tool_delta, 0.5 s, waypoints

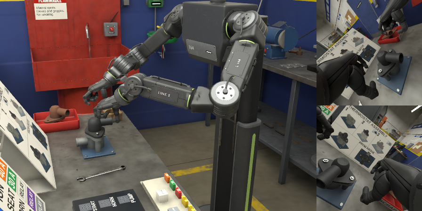R -254 483 1332, -13 98 -17, -93 -18 -32, 25, tips 13 13 91, 13 66 91, 5 37 62, -8 34 56, -18 33 50. L -187 481 1170, -15 98 10, 96 17 -20, 25, tips 13 -13 90, 13 -65 92, 5 -36 62, -8 -34 55, -18 -33 50. Base. Camera 624, 0 34 94, 100 -1 0

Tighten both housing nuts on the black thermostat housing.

R439447445477505470501t500499500i500501500m500500499r500500500l500500500 L489591447529493474501t500500500i500500500m500500500l500500500 B500500500
